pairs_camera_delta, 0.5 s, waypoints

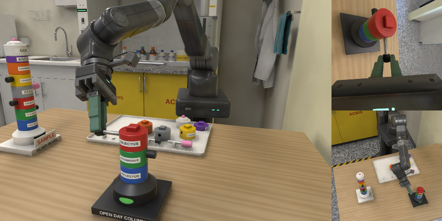R -138 36 495, 13 90 -41, -19 -38 -90, 15. Base. Camera 331, 1 -96 -28

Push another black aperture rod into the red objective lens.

position x=+31 y=+2 z=-8 rotation rx=-0.4 ry=+0.3 rz=-0.5 grip=-1 | base forward=+0 left=+0 turn_left=+0.0
